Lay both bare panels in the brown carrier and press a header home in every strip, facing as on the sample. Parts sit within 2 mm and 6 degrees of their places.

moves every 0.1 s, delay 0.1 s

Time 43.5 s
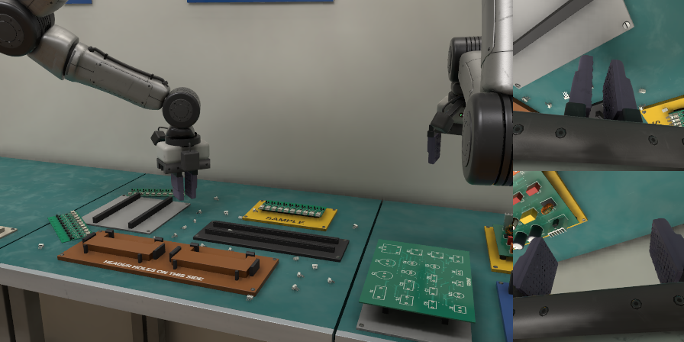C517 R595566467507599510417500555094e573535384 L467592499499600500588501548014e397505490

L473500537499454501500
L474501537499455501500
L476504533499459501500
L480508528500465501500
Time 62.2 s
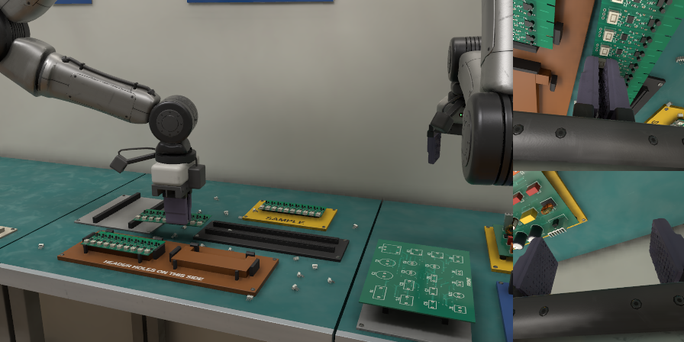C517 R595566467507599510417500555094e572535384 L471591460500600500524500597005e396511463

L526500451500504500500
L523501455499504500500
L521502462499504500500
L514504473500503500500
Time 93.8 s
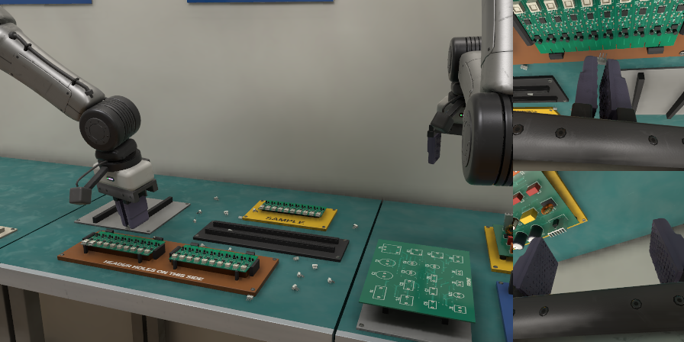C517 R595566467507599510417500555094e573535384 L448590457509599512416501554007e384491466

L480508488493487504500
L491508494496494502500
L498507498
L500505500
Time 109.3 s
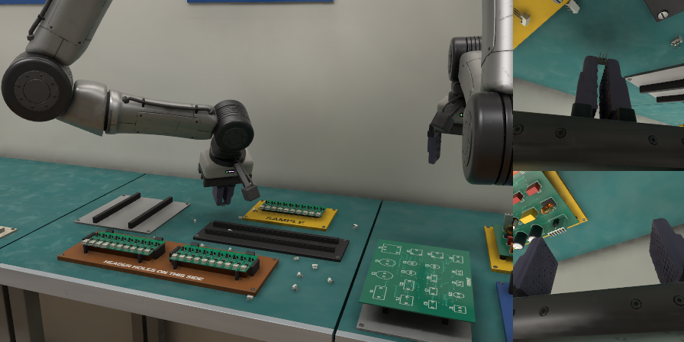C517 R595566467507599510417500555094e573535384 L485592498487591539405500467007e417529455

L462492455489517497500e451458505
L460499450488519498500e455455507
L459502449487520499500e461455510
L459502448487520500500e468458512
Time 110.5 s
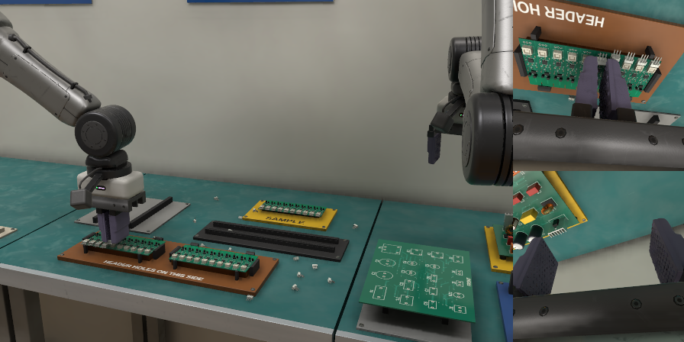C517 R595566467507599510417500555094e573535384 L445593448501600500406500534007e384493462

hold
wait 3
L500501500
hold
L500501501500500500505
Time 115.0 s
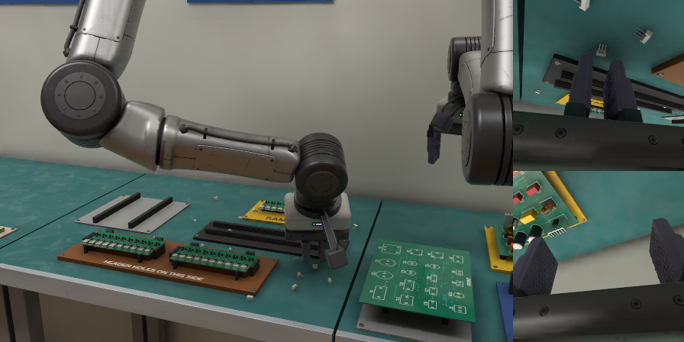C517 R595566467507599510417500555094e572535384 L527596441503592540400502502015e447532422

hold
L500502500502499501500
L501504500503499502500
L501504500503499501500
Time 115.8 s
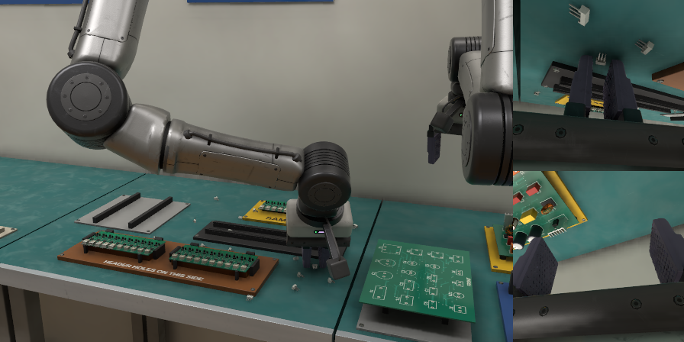C517 R595566467507599510417500555094e572535384 L527598441500590543400500501015e449533421

L500500500500500500497
hold
hold
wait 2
L500500500500500500497
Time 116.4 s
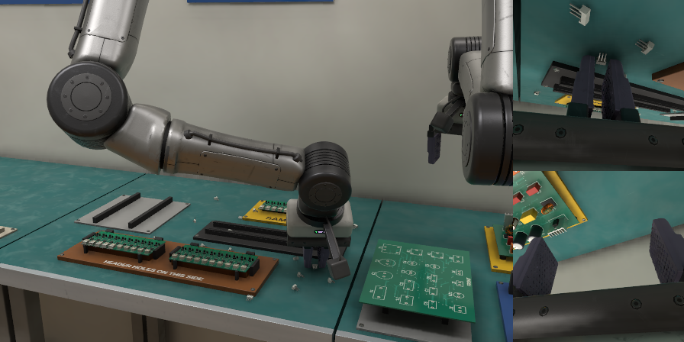C517 R595566467507599510417500555094e573535384 L527598441500590544400500501012e449533421

hold
L500500500500500500497
hold
hold
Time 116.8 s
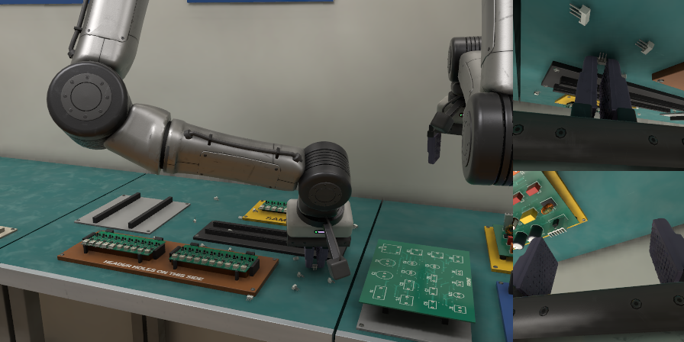C517 R595566467507599510417500555094e573535384 L527598441500590544400500501008e449533421

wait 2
L500497500
L499493500
L496487500499500500500
L490483501498501500500
L473482502496503500500e468493505
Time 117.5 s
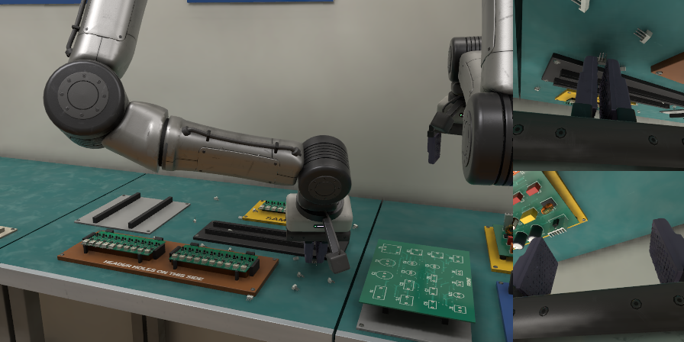C517 R595566467507599510417500555094e573535384 L527595441500590543400500501007e448532421

L455485504493506500500e450488513
L441492505491507501500e440483519
L436499505490508501500e438479525
L436501506490508501500e440475531
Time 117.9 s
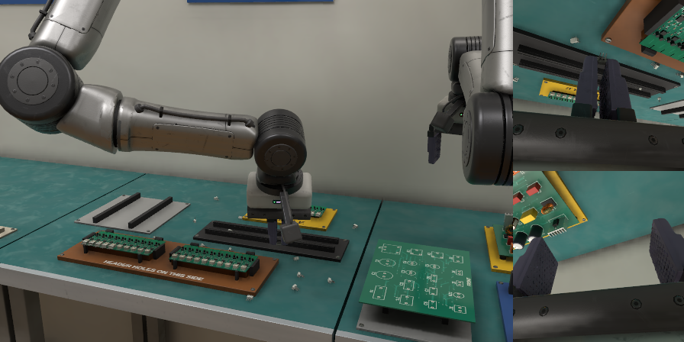C517 R595565467507599510417500555094e572535384 L513589442503593536400500507007e428527425

L436501506490508502500e443471535
L436502505490508502500e448467538
L435502505490508502500e452464540
L435502506490508503500e457461542
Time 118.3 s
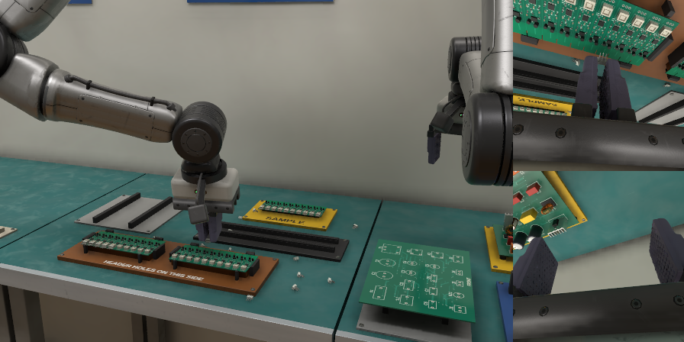C517 R595566467507599510417500555094e573535384 L481589445504598519402500520007e403514440

L437502505490508503500e464461542
L448503504492506503500
L460505503494505503500
L476507502496503501500
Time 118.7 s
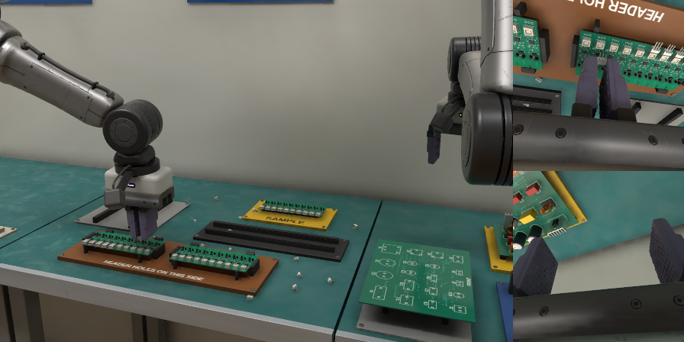C517 R595566467507599510417500555094e573535384 L455590447501600504405500531007e388498457

L488508501498501501500
L496507500
L499505499499501500500
hold
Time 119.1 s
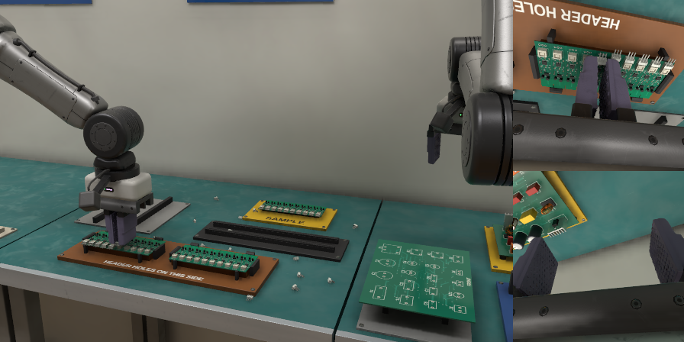C517 R595566467507599510417500555094e573535384 L448593447500600501406500533007e386496460

L500501500500500500500
hold
hold
hold
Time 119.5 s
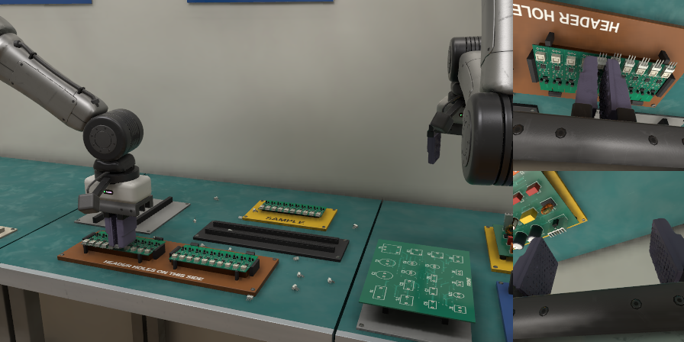C517 R595566467507599510417500555094e572535384 L448594447500600500406500534007e386496460

hold
L500500500
L500500501
hold
L500500500500500500505
hold
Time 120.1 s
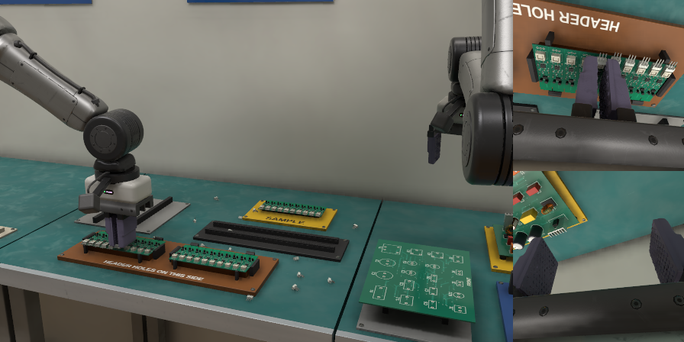C517 R595566467507599510417500555094e573535384 L448594447500600500406500534007e386496460

hold
hold
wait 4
L500499501
L499498501
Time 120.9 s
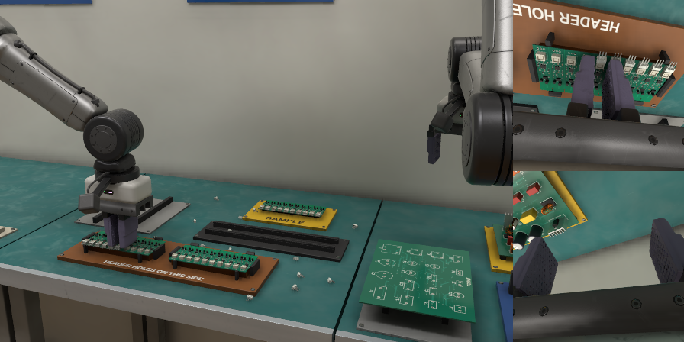C517 R595566467507599510417500555094e572535384 L448594447500600500406500534012e386496460

L496499501
L493500501500499500500
L495502501
L498503501
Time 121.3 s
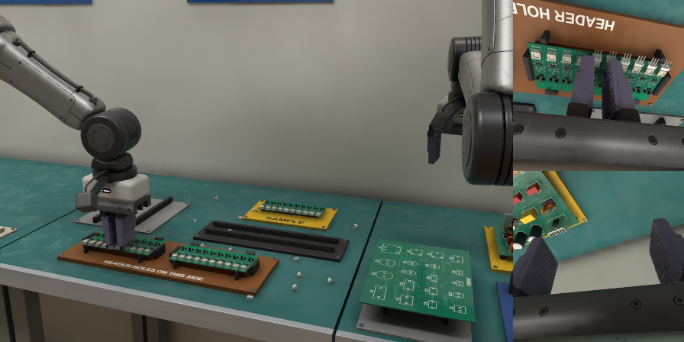C517 R595566467507599510417500555094e573535384 L446594448500600500406500533012e385495461

L500506501
L500509500
L500509500
hold
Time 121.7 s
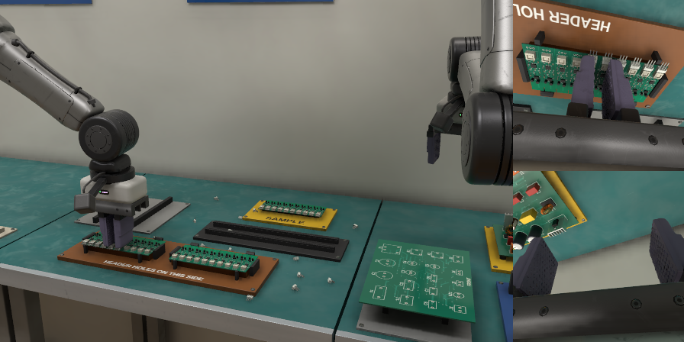C517 R595566467507599510417500555094e573535384 L446594448500600500406500533012e385495461

hold
L501501502501499500500
L502494505502498500500
L507490516503493499500
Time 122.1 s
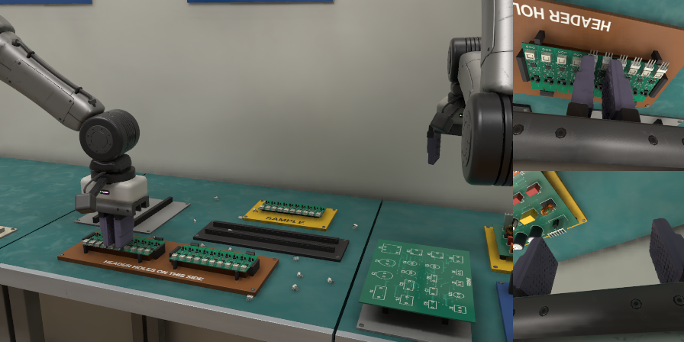C517 R595566467507599510417500555094e572535384 L446594448500600500405500532012e385495461

L511491528504486498500
L519495543507478498500e504508504
L526497555509472499500
L529497562510469500500
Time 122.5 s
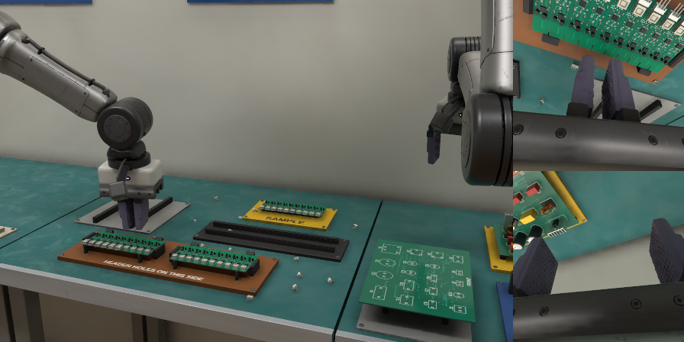C517 R595566467507599510417500555094e573535384 L452591463501600508400500508012e386495462

L528498562510469501500
L527498562510469502500e527537495
L527498562510469503500e535542498
L528499562510469504500e543546501
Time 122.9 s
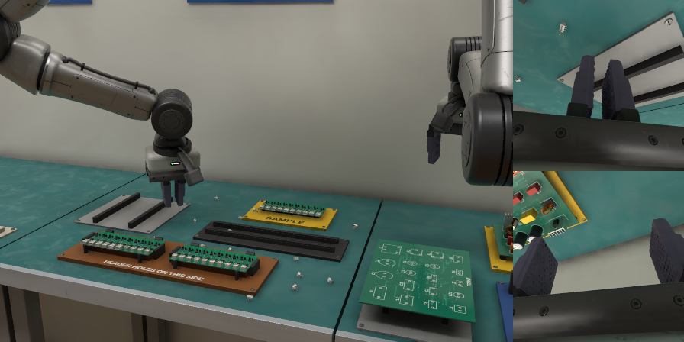C517 R595565467507599510417500555094e573535384 L463590486493598520406500467012e394509460

L527500559509470505500e550547506
L525503555508472506500e553543511
L521507548506476505500e551535514
L514512531504485504500e536522511
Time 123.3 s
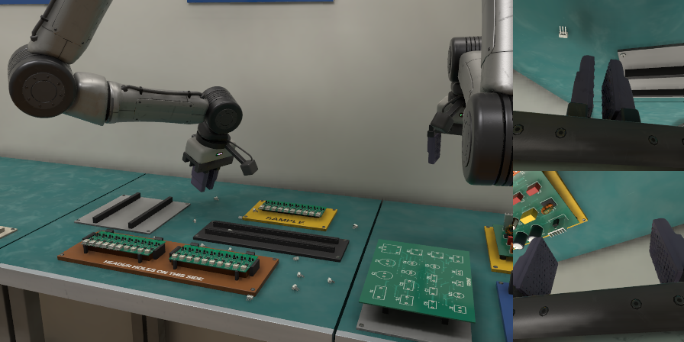C517 R595566467508599510417501555094e572535384 L474590512475593526430501429012e415528463

L506514514502493502500e520511506
L501512503e508504502
L500508501
L500504500500500500500
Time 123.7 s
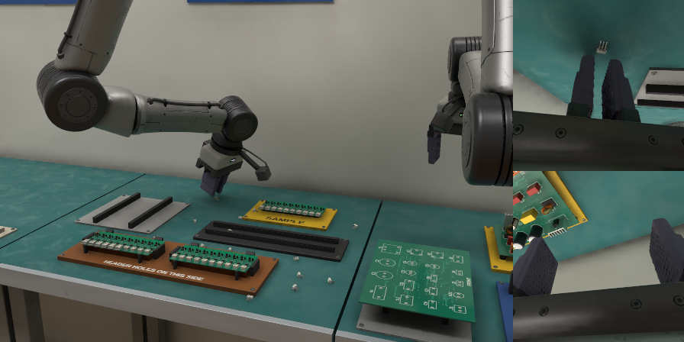C517 R595566467507599510417500555094e573535384 L478596521468592525441501419012e426535466

hold
hold
hold
hold
L501502501501502501500
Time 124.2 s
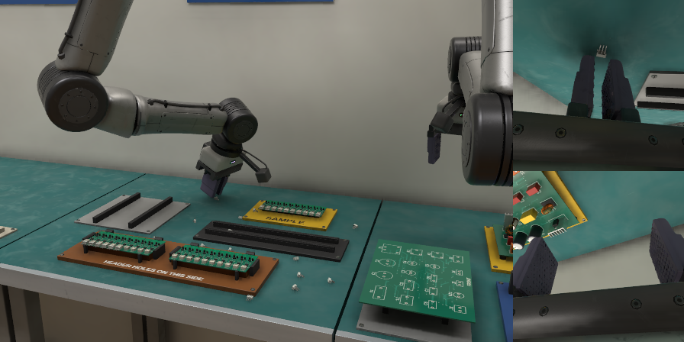C517 R595566467507599510417500555094e573535384 L478597521468592524442501419012e426535466

L501504501501503503500
L501504500501502503500
L501503500500502502500
L500501500500501501500
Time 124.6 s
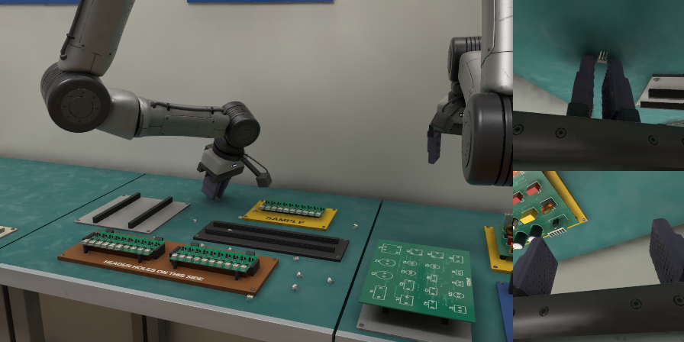C517 R595566467507599510417500555094e572535384 L478598521466590527439500421012e427535467

hold
L500500500
L500500500500500500497
hold
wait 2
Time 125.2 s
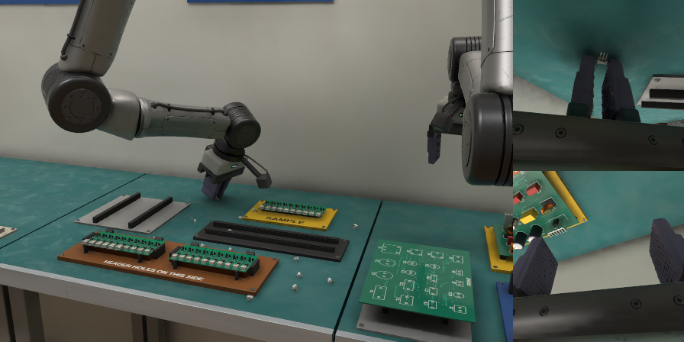C517 R595566467507599510417500555094e573535384 L478598521466590527439500421011e427535467

L500500500500500500497
hold
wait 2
L500497500
L500493499
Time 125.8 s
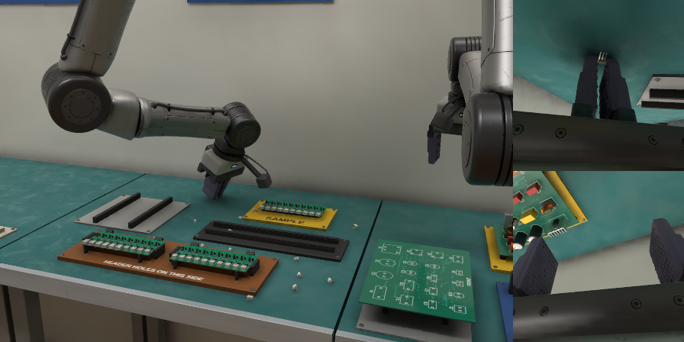C517 R595566467507599510417500555094e573535384 L478598521466590527439500421007e427535467

L499487496500502499500
L496483491499505499500
L490482476497512497500
L484485459495519495500e456472488
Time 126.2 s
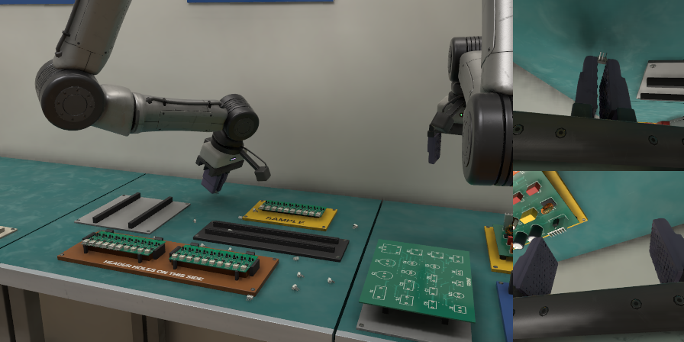C517 R595566467507599510417500555094e573535384 L478593519468590528436500423007e424534466

L479492446493525494500e449463489
L478499442491528495500e451459491
L478501440490529495500e457458495
L478502439490529496500e462458500
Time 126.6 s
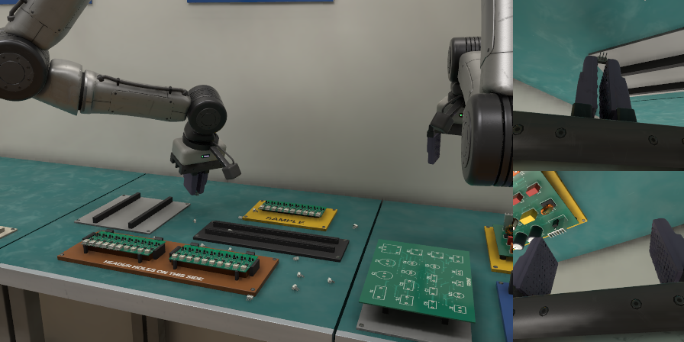C517 R595566467507599510417500555094e573535384 L470589498484595527414500450007e404519461

L477502438490529497500e470462503
L477502438489529498500
L478502438489529499500
L478502440489529500500
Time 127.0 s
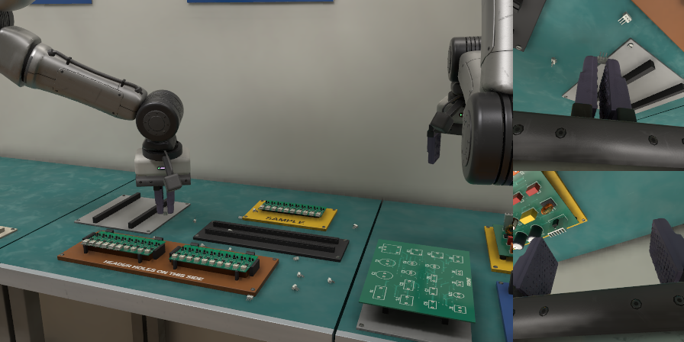C517 R595566467507599510417500555094e573535384 L461589475497598517401500486007e390503461

L481503449491525501500
L486505462493518502500
L492507477496511502500
L496508489498506501500
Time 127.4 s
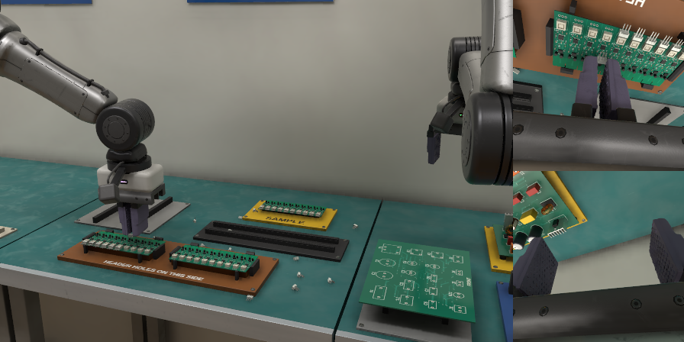C517 R595566467507599510417500555094e572535384 L452591449501600502404500528007e387497460

L498507496499502500500
L500505499
hold
hold
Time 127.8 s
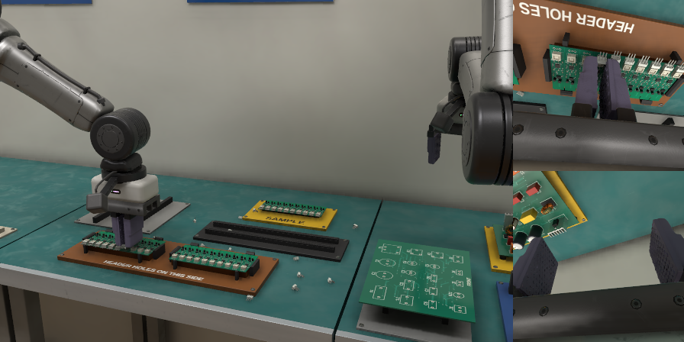C517 R595566467507599510417500555094e572535384 L451594446500600500406500533007e387498459

hold
L500501501
hold
L500501500
L500501500500500500505
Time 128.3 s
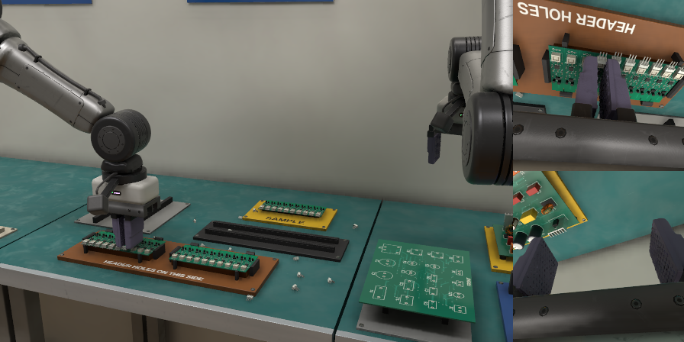C517 R595566467507599510417500555094e572535384 L451594446500600500406500533007e387498459

hold
hold
hold
hold
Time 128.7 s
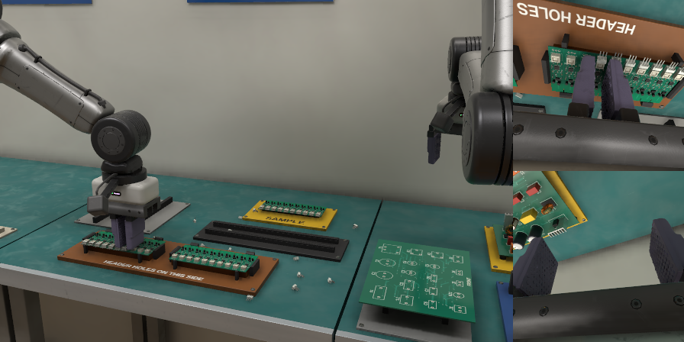C517 R595566467507599510417500555094e572535384 L451594446500600500406500533012e387498459

hold
L500498500
L499497500
L496498501
L493499501
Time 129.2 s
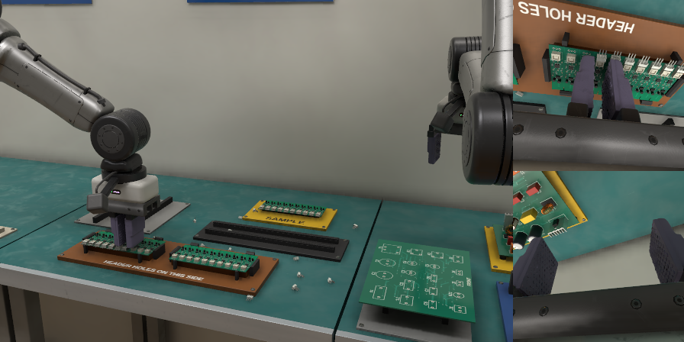C517 R595566467507599510417500555094e573535384 L451594446500600500406500533012e387498459

L494501501
L498503500
L500507500e502504503
L501508500
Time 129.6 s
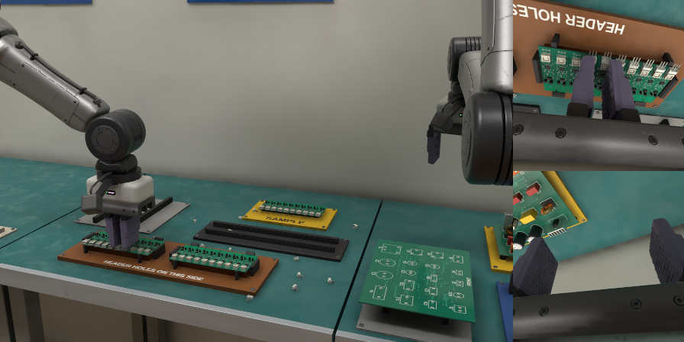C517 R595566467507599510417500555094e572535384 L449594447500600500406500533012e386497460

L500508501
L500508501500500500500
hold
hold
L502500500501499500500
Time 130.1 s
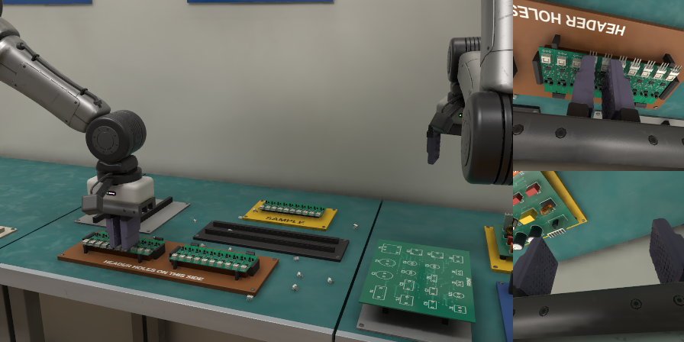C517 R595566467507599510417500555094e572535384 L449594446500600499406500533012e387497461

L505494499501497500503
L514490497503490499500
L523491495505482499500
L538495490507470499500
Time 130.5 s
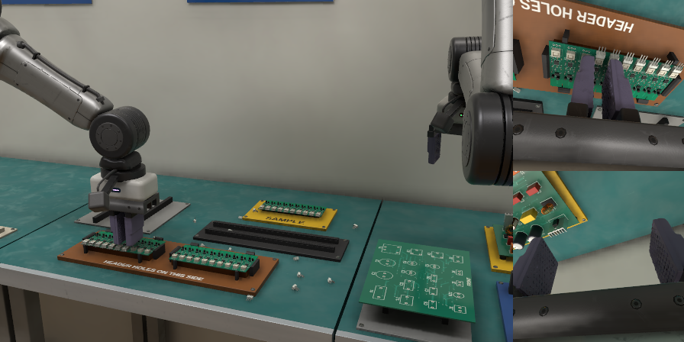C517 R595566467507599510417500555094e573535384 L452592446500600502404500527012e387498459

L551497487509461500500
L558498486511456502500e547534428
L559498486511455503500e560532427
L559498487510455505500e571527429
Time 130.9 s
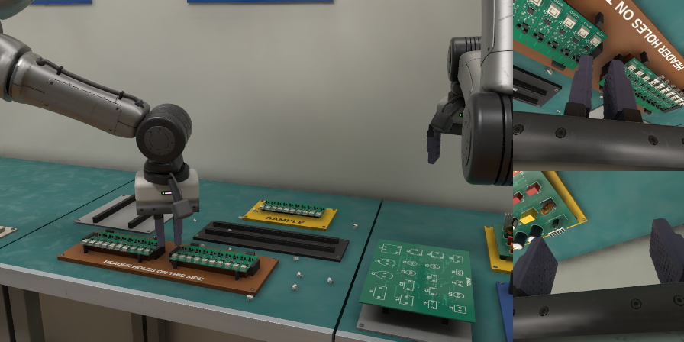C517 R595566467507599510417500555094e573535384 L472591441495599513404499473015e400509435

L559498486509455507500e582521435
L560498486507455508500e590515445
L559499486506455508500e592508457
L553504487504459508500e586505472
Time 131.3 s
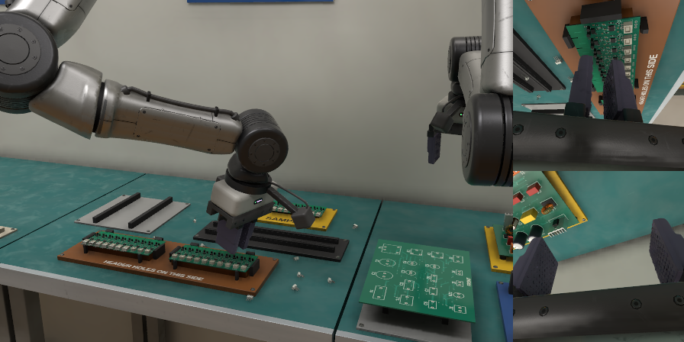C517 R595565467508599510417501555094e573535384 L497590436474595516442499418015e435518407

L545508490503466508500e573503487
L529512494501478505500e544507502
L513513497500490502500e516511511
L502511499e502510510
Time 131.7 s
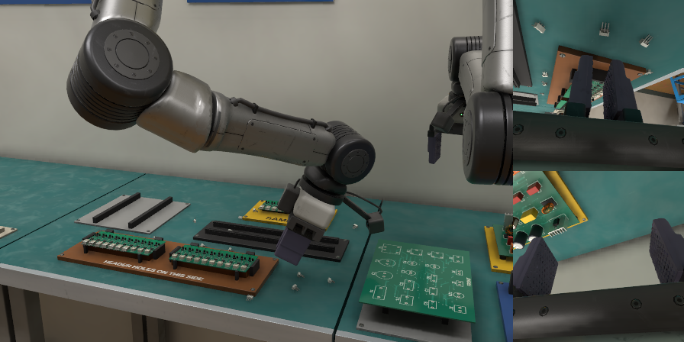C517 R595565467508599510417501555094e572535384 L516593431459591504489499401015e465521400

L500507500
L501504500
hold
hold
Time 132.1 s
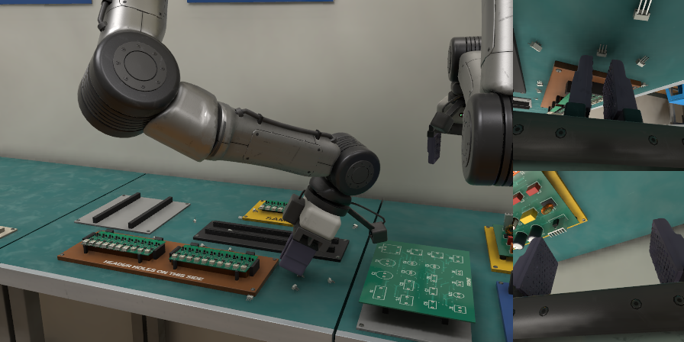C517 R595566467507599510417500555094e572535384 L517596431458591503491499400015e466523403

L499500500
hold
hold
L500502500501500501500e500503504
L501504500e499505507
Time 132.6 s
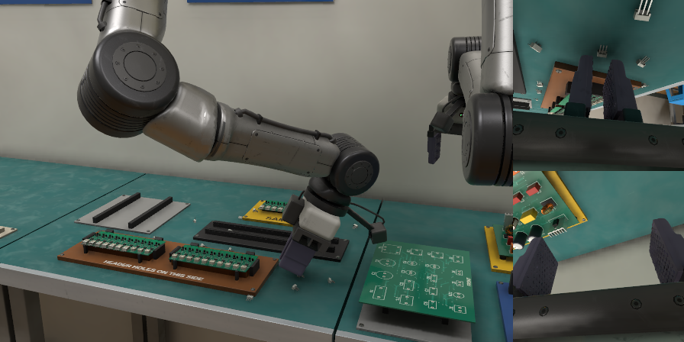C517 R595566467507599510417500555094e573535384 L517596431458591503491499400015e465523403

L501504501e500504506
L500503500501499501500e501502502
hold
L501500500500500500500
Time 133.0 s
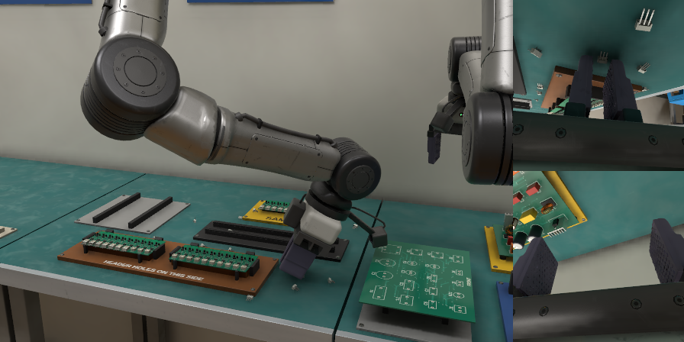C517 R595566467507599510417500555094e572535384 L517598431457590504491500400015e465525405

hold
L500500500500500500497
hold
hold
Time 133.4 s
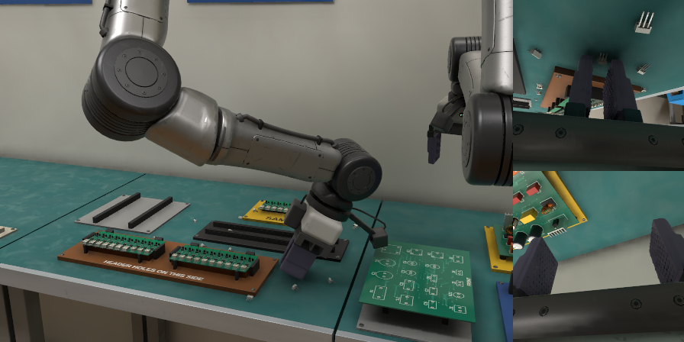C517 R595566467507599510417500555094e572535384 L517598431457590504492500400015e466525405

hold
L500500500500500500497
hold
L500500500500500500497
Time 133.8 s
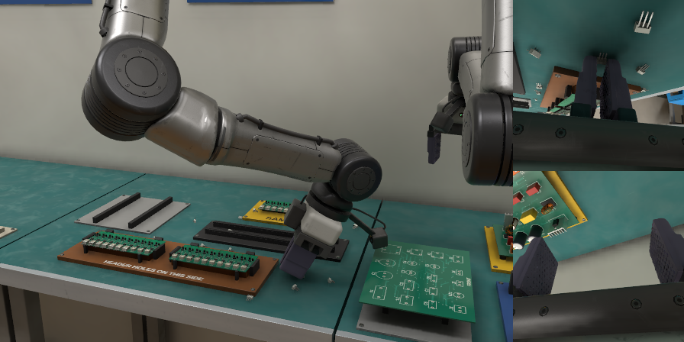C517 R595566467507599510417500555094e573535384 L517598431456590504492500400008e466525405

hold
hold
hold
L500497500
L499493501500501500500
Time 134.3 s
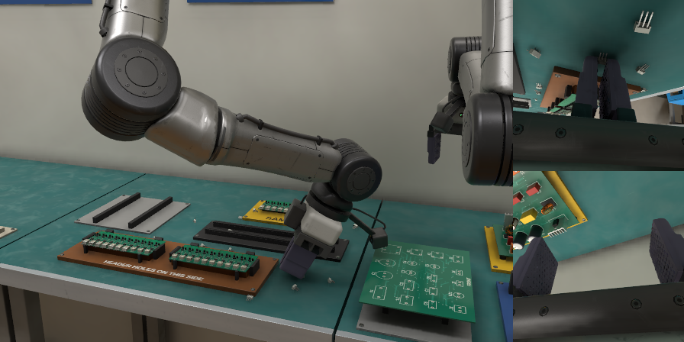C517 R595566467507599510417500555094e573535384 L517598431456590504492500400007e466525405

L497488501500503499500
L492484501500506498500e489491490
L479483504499517496500e470488490
L465485508498529493500
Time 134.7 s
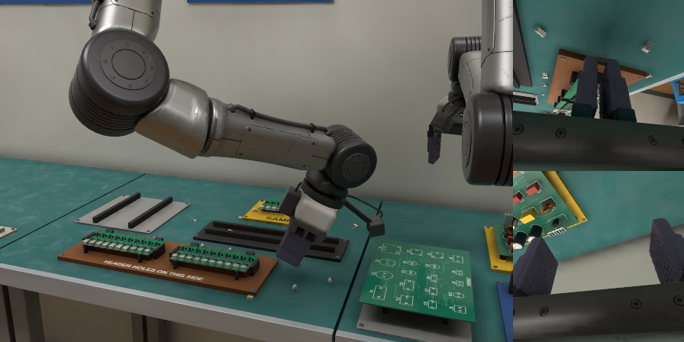C517 R595565467507599510417500555094e573535384 L515592432459591507484500401007e463523403

L452491511496538492500
L447497513495542492500e415493534
L447501513493544492500e415490547
L448502513492544492500e420485556
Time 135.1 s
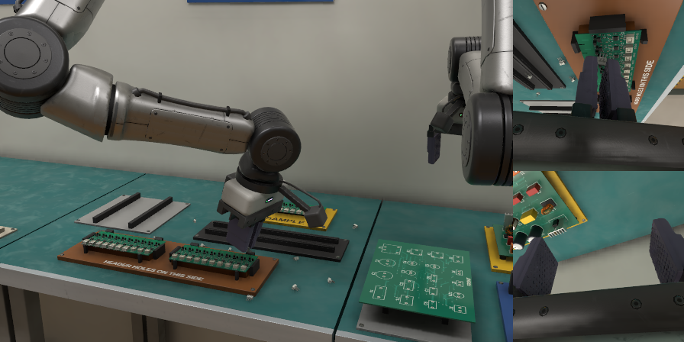C517 R595566467507599510417500555094e573535384 L494589436479596519433500426007e433519409

L447502513491543494500e428479563
L447501512490543496500e437475568
L448502513489543498500e449472570
L450503512489541499500e460471566
